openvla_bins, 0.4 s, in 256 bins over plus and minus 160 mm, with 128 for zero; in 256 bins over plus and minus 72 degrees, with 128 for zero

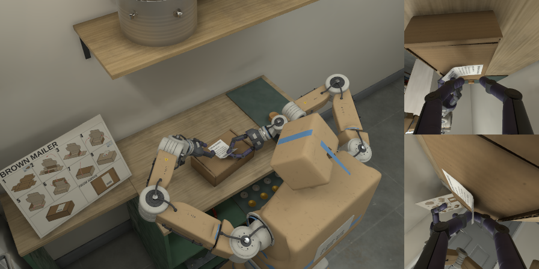R 118 75 1497, -85 49 19, 51 85 12, 0, tips 0 -5 146, 0 7 146. L 25 58 1477, 54 7 84, -66 -58 47, 27, tips 0 23 146, 0 -21 146. Base. Camera 1269, 0 -66 -75

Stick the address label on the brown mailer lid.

128 128 128 127 128 128 1 128 128 128 128 128 128 159 125 166 128 128 128 56 128 128 128 128 128 128 128 128 128
